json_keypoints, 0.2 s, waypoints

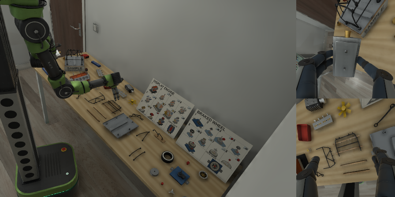R 545 -4 188, 17 22 -96, 15 -97 -20, 126, tips 0 -75 146, 12 74 147, -12 74 147. L 168 586 219, 7 64 -76, 36 -73 -58, 52, tips 0 34 145, 12 -36 147, -12 -35 147. Base. Camera 136 -1257 1153, 40 69 -60, 91 -39 16
{"right": {"points": [524.8, -30.7, 303.4, 534.1, 66.9, 202.8, 556.7, -74.5, 173.8], "thumb": [0.0, -74.9, 145.6], "index": [11.5, 73.7, 146.7], "middle": [-11.5, 73.7, 146.7]}, "left": {"points": [159.7, 509.2, 310.4, 180.7, 559.8, 197.7, 154.9, 612.6, 239.8], "thumb": [0.0, 33.9, 144.9], "index": [11.5, -35.5, 146.7], "middle": [-11.5, -35.4, 146.7]}, "base": [0.0, 0.0, 0.000]}

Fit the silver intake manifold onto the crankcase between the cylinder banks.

{"right": {"points": [524.8, -30.6, 303.4, 534.1, 67.0, 202.8, 556.7, -74.3, 173.8], "index": [11.5, 73.6, 146.8], "middle": [-11.5, 73.6, 146.8]}, "left": {"points": [160.5, 493.2, 332.0, 187.5, 551.4, 226.5, 185.2, 594.2, 265.3], "thumb": [0.0, 16.3, 141.1], "index": [11.5, -20.6, 143.7], "middle": [-11.5, -21.4, 144.2]}, "base": [0.0, 0.1, 0.000]}
